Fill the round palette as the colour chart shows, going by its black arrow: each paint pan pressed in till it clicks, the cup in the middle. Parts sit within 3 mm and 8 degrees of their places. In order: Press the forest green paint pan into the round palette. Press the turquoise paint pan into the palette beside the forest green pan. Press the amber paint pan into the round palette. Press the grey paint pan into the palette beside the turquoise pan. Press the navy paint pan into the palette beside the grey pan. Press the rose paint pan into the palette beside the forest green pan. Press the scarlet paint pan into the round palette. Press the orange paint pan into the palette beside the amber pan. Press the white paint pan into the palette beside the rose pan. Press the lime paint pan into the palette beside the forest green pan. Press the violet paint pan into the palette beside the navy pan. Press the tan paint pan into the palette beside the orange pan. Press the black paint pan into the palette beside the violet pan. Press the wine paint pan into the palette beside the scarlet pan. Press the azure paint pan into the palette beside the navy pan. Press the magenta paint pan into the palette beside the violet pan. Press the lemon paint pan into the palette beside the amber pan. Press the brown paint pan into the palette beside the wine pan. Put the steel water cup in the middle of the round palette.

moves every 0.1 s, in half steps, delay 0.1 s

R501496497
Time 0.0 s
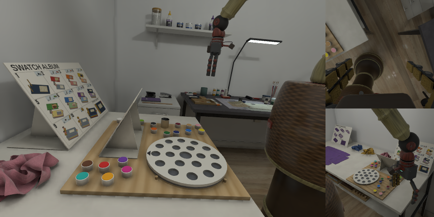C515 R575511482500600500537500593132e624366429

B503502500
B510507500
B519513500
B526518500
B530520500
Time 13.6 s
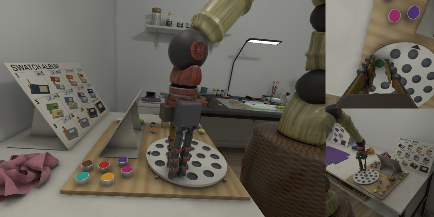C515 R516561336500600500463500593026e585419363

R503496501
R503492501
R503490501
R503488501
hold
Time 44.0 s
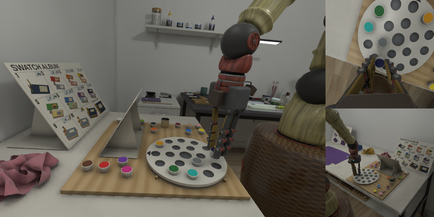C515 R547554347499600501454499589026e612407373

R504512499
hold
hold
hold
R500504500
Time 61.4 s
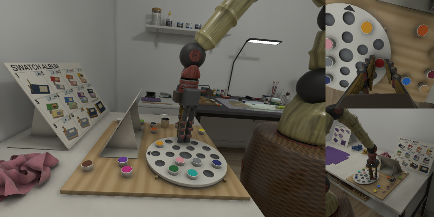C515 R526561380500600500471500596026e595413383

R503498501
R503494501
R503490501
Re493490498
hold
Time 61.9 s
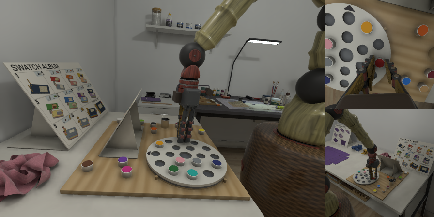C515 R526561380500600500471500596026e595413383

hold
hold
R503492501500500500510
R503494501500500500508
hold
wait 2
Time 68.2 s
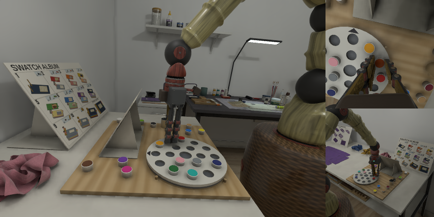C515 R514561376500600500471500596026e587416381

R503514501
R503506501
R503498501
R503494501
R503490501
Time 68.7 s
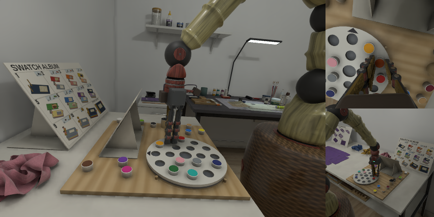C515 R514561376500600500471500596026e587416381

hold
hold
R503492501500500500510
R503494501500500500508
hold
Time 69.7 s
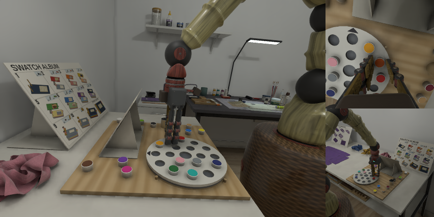C515 R514561376500600500471500596034e587416381

R503480501
R502464506498502501500
R496460531499510503503
R492470562500520500500
R483480586500526500500
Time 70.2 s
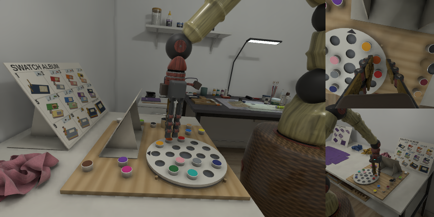C515 R513554383500600500478500598034e590414384

R479490600500528500500
R479496605502528499500
R479498605502526499500
R481498604502526499500
R481498606503526501500
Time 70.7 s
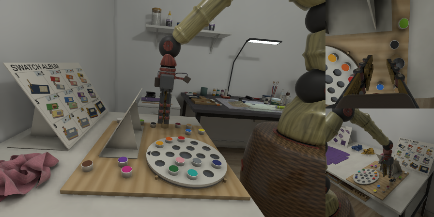C515 R507553410501600499503501600037e585416395

R472496603503526501500
R463496595503526501500
R440498578502526499500
R420498555503526501500
R403498527503526501500
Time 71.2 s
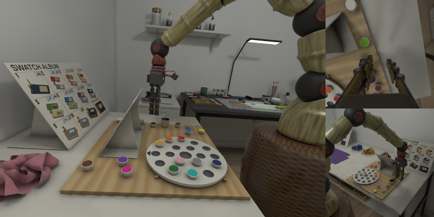C515 R493553432500600499527500596037e575424406

R399498507501528502500
R395496496501528502500
R397496495501526502500
R396496493501526502500
R400498492501526502500
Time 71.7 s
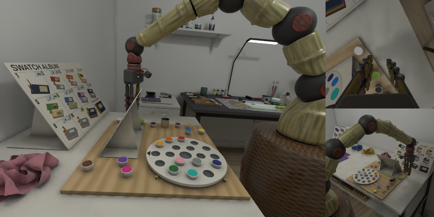C515 R465553432501600500551500586037e557440407

R414498479501526504500
R438498462501526504500
R488502453499526504500
R531510455499524503500
R541514471499520503500
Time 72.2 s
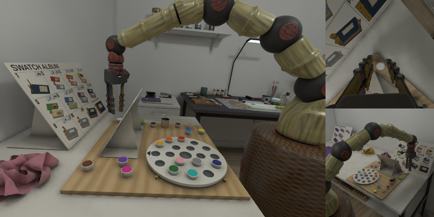C515 R454555423500600500570500572037e550446403

R525516485500514500500
R509512497500508500500
hold
hold
R504494499
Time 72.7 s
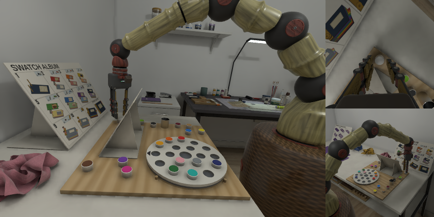C515 R457558421500600500575500567037e552445402

hold
hold
R503508501
R503516501
R503520501
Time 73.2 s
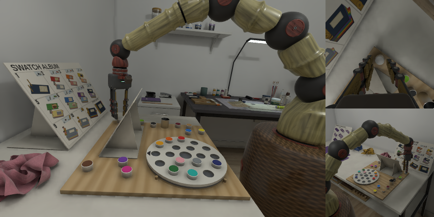C515 R457560421500600500575500567037e551446402

R501516502500500500480
R503510501
R503502501
hold
hold
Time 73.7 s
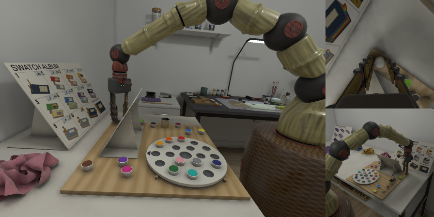C515 R457563421500600500575500567032e550447403

hold
hold
hold
R503492501
R503478501
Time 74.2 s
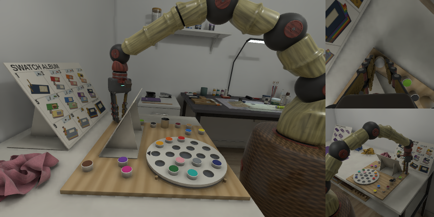C515 R457563421500600500575500567026e550447403

R501460502
R491442510
R480432522500502500500
R479446543500504500500
R492468558
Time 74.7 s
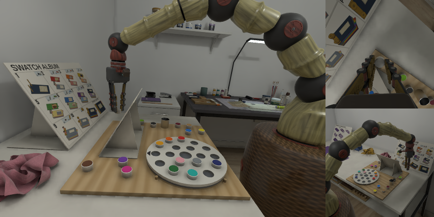C515 R453550426500600501575500566026e551446404

R539486546498504501500
R586492523500504500500
R615492507500504500500
R615492503500504500500
R612498506
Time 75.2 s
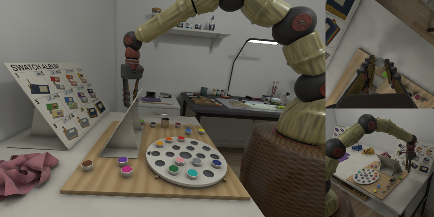C515 R473548432498600500578501563026e565431406

R609500505499502496500
R607498493499504496500
R604496477501504497500
R587496447501504497500
R563496419
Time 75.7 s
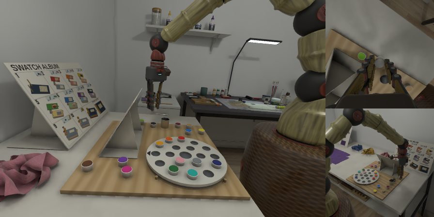C515 R500548427499600500580501561026e583418402

R540498402499504498500
R525498394
R520498392497502499500
R518496392497504499500
R520496392
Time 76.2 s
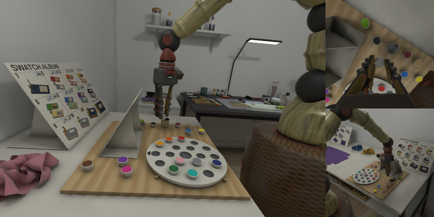C515 R508548399500600501582499558026e590414390

R520496392498504501500
R520496392
R518496392496502499500
R518498392496504499500
R519504394
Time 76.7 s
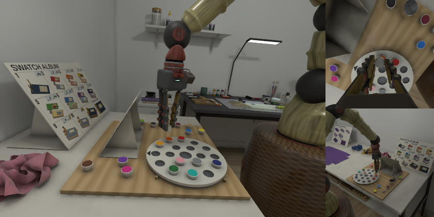C515 R512548371500600501583500555026e593412379

R516518410498504501500
R513530432
R507532464497502499500
R502526489
R501514502498502501500
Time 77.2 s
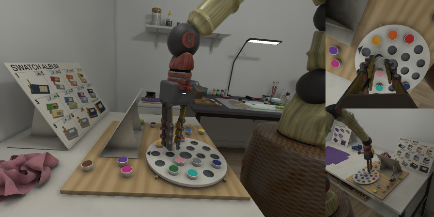C515 R515556356500600500584499553026e590415373

hold
hold
hold
R502506499
R500514500
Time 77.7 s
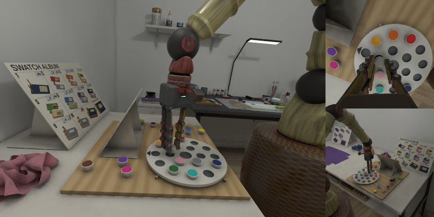C515 R515557356500600500585500553026e589416373

R500514500
R500510500
R503512501
R504516501
R503516501
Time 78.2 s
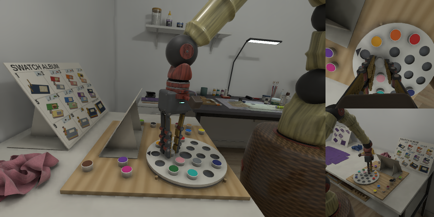C515 R515560356500600500585500553026e587417373

R503518501
R503508501
R504500501
R504496501
R504494501
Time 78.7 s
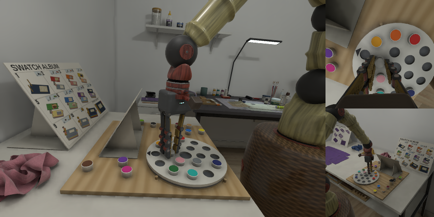C515 R514561356500600500585500553026e587417372

R504492501
hold
hold
R503494501500500500510
R503496501500500500508
hold
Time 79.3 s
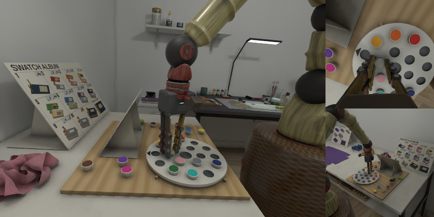C515 R514561356500600501585500553026e587417372

R503498501
Re488496496
hold
hold
hold
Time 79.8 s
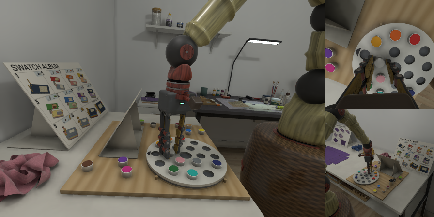C515 R515561356500600500585500553034e586417372

hold
R503480501
R501462504498502501503
R498448524497514503503
R492446549497528503503
R482460578494536502503
